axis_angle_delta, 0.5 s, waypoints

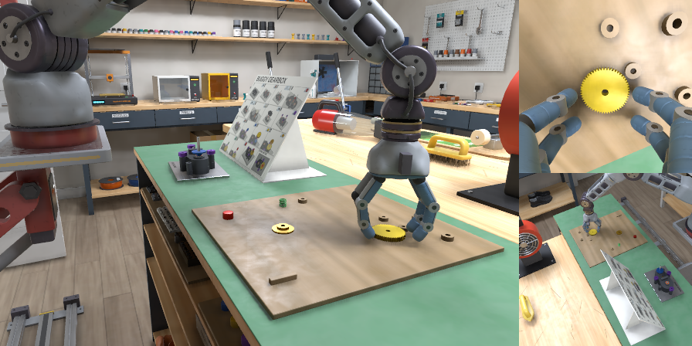R 729 -452 31, -2 -2 -100, 86 -50 0, 60, tips 18 -38 147, 18 38 147, -18 38 147, -18 -37 147. Base. Camera 287 -894 289, 40 88 -27, 91 -41 0

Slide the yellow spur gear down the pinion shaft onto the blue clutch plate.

position: 0.0 0.0 -0.9; rotation: -0.31 -0.29 0.90 0.4; gripper: 5.5; thumb: 0.0 0.4 0.0; index: 0.0 -0.4 0.0; middle: 0.0 -0.4 0.0; ring: 0.0 0.3 0.0
base: 0.0 0.1 0.0
